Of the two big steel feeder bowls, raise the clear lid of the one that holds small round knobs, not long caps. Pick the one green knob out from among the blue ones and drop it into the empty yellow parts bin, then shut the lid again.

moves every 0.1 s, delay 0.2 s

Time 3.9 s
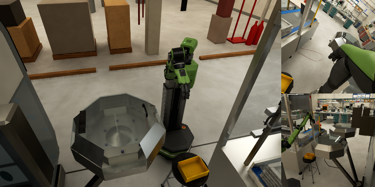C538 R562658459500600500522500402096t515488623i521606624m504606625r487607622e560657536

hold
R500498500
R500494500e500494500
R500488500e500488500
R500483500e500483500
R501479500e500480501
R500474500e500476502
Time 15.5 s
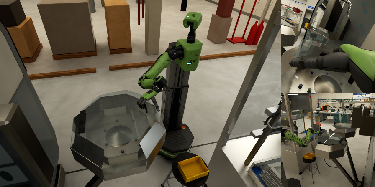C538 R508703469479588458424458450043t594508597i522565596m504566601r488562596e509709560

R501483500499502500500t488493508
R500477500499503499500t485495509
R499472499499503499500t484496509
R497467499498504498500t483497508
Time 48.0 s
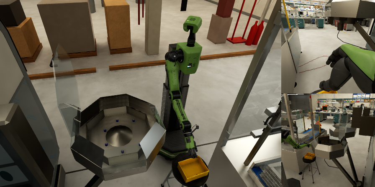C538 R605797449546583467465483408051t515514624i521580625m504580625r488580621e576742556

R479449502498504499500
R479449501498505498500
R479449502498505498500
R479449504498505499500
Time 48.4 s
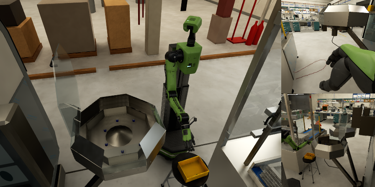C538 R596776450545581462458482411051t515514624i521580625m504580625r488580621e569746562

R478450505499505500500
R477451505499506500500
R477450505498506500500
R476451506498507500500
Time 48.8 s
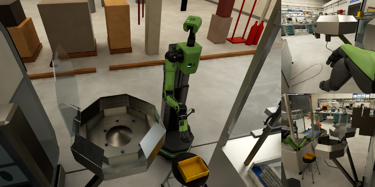C538 R585752452543579456450480416051t515514624i521580625m504580625r488580621e560746562

R475452506499507500500
R474452506499508501500
R473453506499508501500
R471454506499509502500
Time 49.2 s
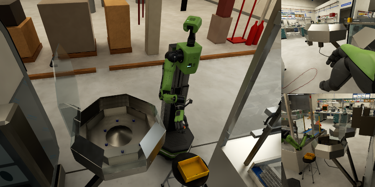C538 R574731455537578450441478422051t515514624i521580625m504580625r488580621e552741557

R469455507499509502500
R467457507499510502500
R465459507499511502500
R463461507499512502500
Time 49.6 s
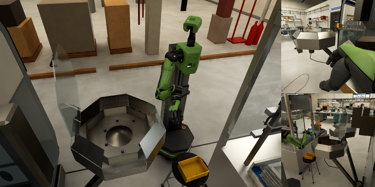C538 R561712457528578444432475431051t515514624i521580625m504580625r488580621e543734550

R461462507499512502500
R460464508499512503500
R458465508499513503500
R458466508500513503500
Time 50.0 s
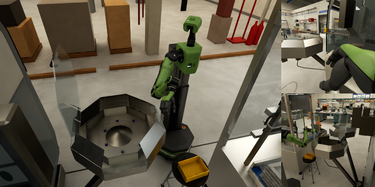C538 R546698460517578440423473443051t515514624i521580625m504580625r488580621e535726545

R457467509500513502500
R457468510500513502500
R456469510500512502500
R455470511501512502500
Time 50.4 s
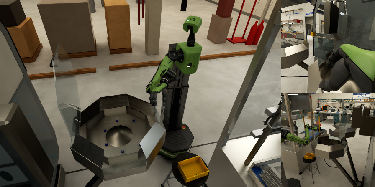C538 R525682464501578437413469461051t515514624i521580625m504580625r488580621e522712542

R455471512501512502500
R455472513500512502500
R455472513500512501500
R455473515501511501500
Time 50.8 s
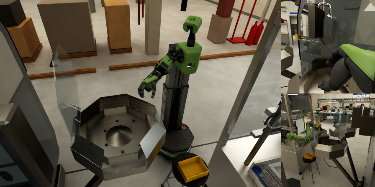C538 R506669468488578439408467476051t515514624i521580625m504580625r488580621e514700542

R455474516501511501500
R455475517500510500500
R454475518500510500500
R454476520500509499500
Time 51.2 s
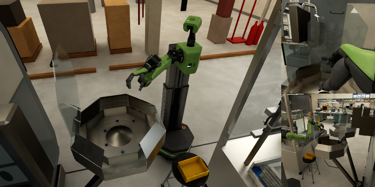C538 R486658475479579443406468490051t515514624i521580625m504580625r488580621e507690544

R455478521500509499500
R455479522500508499500
R455480523500507499500
R455481525499507499500
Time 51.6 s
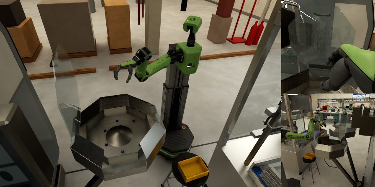C538 R466648484473580446405469502051t515514624i521580625m504580625r488580621e501681548

R455483526499506499500
R455484526499505499500
R455486527498505499500
R455488528497505499500
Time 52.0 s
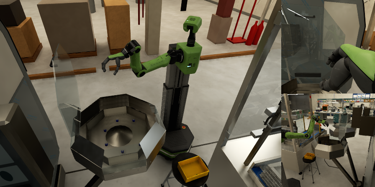C538 R447641495470580448405472511051t515514624i521580625m504580625r488580621e497673554

R455489529496504500500
R454490529496503500500
R454492530495502501500
R454494530495502501500
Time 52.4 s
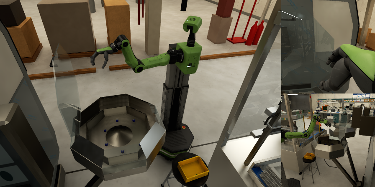C538 R429636505469578446405474517051t515514624i521580625m504580625r488580621e494669558

R454497529494501502500
R452500526492501504500
R452503521490500505500
R454506511489499507500
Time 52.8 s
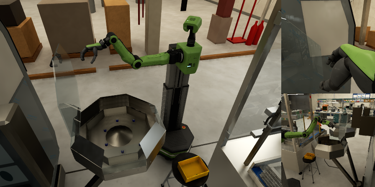C538 R409635518467573440406474520051t515514624i521580625m504580625r488580621e491664565

R460508499489498509500
R470508487490498510500
R480507477490499510500
R491504472492499509500
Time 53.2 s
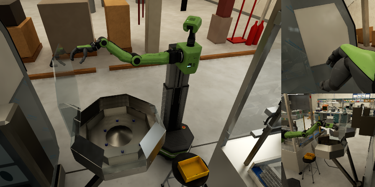C538 R389638520461558428408467523051t515514624i521580625m504580625r488580621e490659568

R498502472494499507500
R503500476496499505500
R504499480498499504500
R504499484499499503500
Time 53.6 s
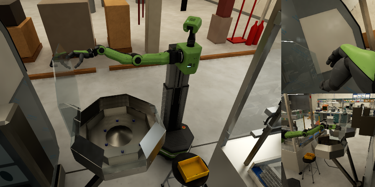C538 R387639508457546422412460525051t515514624i521580625m504580625r488580621e491659565

R504500487
R503500493
R502499498499500500500
hold
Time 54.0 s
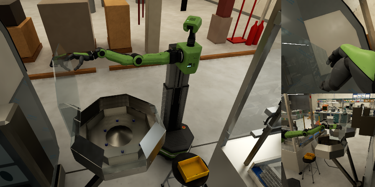C538 R388639503457544422413458524051t515514624i521580625m504580625r488580621e492658563

hold
hold
hold
R503498500501499500500t500506500i500496500m500495500r500495500
R505496500503499499500
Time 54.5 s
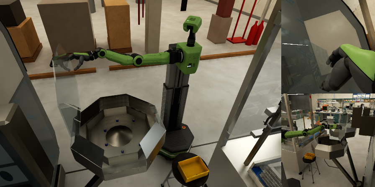C538 R388639503457544421413458525051t515514624i521580625m504580625r488580621e492658563

R507494501503499499500i500495500m500495500r500495500
R507493502504499499500t500503499i500499500m500499500
R509493502504498499500t501515497i500492499m500496499
R510491501505498499500t500503500i500499500m500499500
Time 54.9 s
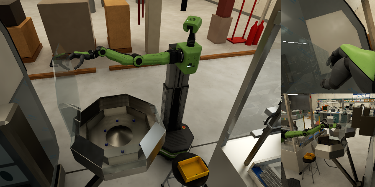C538 R391637503459548423412458521040t515520624i521575625m504575625r488575621e492659563

R515490502506498498500t501512498i500493499m500496499r500495500
R521486503508497498500t499493502i500501501m500501501r500499500
R529484504511496499500t499493501
R536482504513496500500
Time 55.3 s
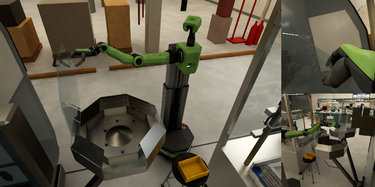C538 R395634505462555425410459516028t516529623i521572625m504572624r488572621e493658562

R543483501514496501500
R548487497515496502500
R551492493516496503500
R552498491516497505500
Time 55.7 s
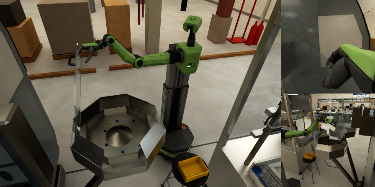C538 R411627506466568435410457503038t515521624i521574626m504574626r488574621e494660560

R552503491516498506500
R551508493515499507500
R549513494514501508500t502504500
R547517495514502509500t502505500
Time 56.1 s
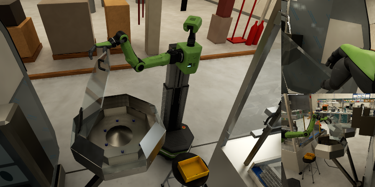C538 R433627503461579452413451489042t513517625i521573626m504574626r488574621e495665556

R546519496514502511500t503506500
R546521497512501513500
R545523496510500514500t503507499
R544524495508498514500t503507499
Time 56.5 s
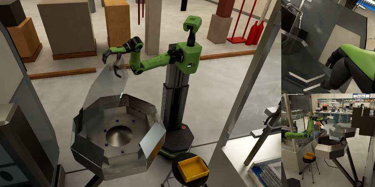C538 R453635501448580470422441481042t514517625i521573626m504574626r488574621e494673558

R544526494507496514500t503508499
R544528494506494514500t502508499
R542529494505492513500
R540531494504491511500
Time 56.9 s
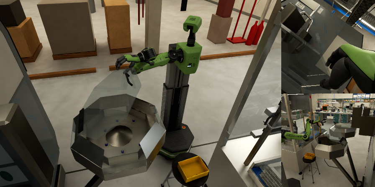C538 R471646499432570477437428470041t516518625i521573626m504574626r488574621e490678565

R538534495503490508500t501509499
R535536495503490505500t501509498
R530539495503490503500
R526541496502491500500t500508498
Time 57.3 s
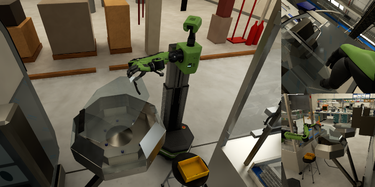C538 R488660497425560471453422459040t516519625i521573626m504574626r488574621e488676572

R523544498503492497500
R520545500503493495500
R516544501503494494500t499504500
R513541503503496494500
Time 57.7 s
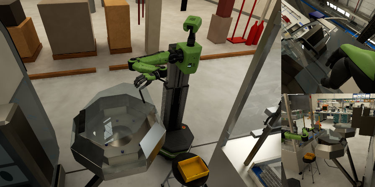C538 R499681496430562464459424449036t516523623i521573626m504574626r488574621e487674575

R509535504504498494500t499503500
R505530504504499494500t500502500
R503524503503500495500t499502500
R501518503502500496500
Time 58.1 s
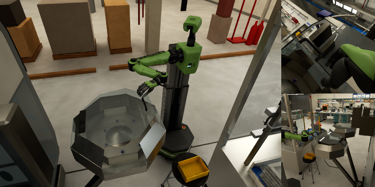C538 R503697497437569464456430444036t516522624i521573626m504574626r488574621e486677576

R501513503502500497500t499503500
R502509503t498503500
R505504503501499499500
R507500503500498499500t498503499
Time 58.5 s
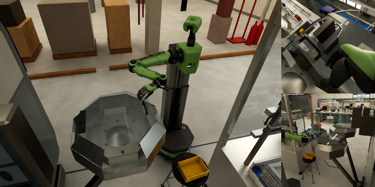C538 R503704498440572465453433443038t516521625i521573626m504574626r488574621e486679576

R508499503
R507499503500499499500e500505500
R507500503500498499500e500499500
R506500503
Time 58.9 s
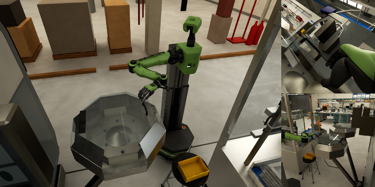C538 R505705499441573464453433442037t514522624i521573626m504574626r488574621e486680577

R505501504501499500500t501502500
R504501503
R504502502501499499500
R503503502t501499500
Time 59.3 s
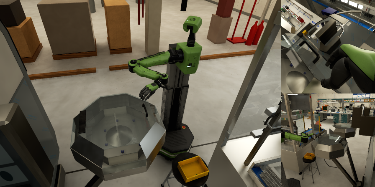C538 R508705501442573463454434441037t514522624i521573626m504574626r488574621e486679577

Rt501498500
hold
hold
R502494499499499501500t500495500i500504500m500503500r500504500
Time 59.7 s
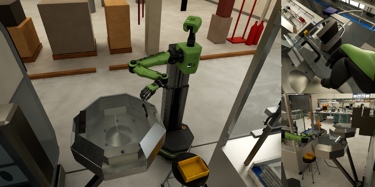C538 R508705501443574463454435440038t515521624i521573626m504574626r488574621e487680577

R504487497498498501500t500489500i500511500m500510500r500511500
R506477496496498502500
R507470496494497502500t500493500
R508468496493497503500
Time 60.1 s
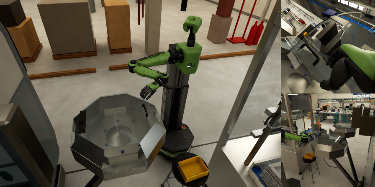C538 R510700500443572460456432441055t515512624i521582626m504582626r488583621e487680576

R507470497494497503500
R505476498495497503500
R503484499
R502492499498499501500
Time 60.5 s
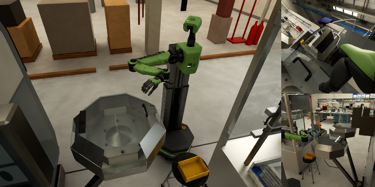C538 R513688498442565451462426445060t515509624i521584626m504584626r488584621e487675575

hold
R500500500500500500500
hold
hold
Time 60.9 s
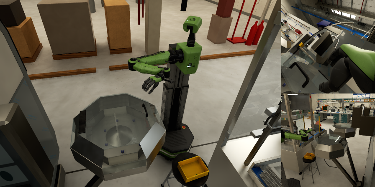C538 R513686498442564450463424446060t515509624i521584626m504584626r488584621e487675575

hold
hold
hold
hold
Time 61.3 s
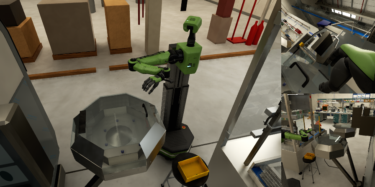C538 R513686498442565450462425446060t515509624i521584626m504584626r488584621e487675575

hold
hold
hold
hold
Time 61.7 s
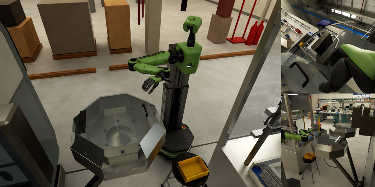C538 R513686498442565450462425446060t515509624i521584626m504584626r488584621e487675575

done
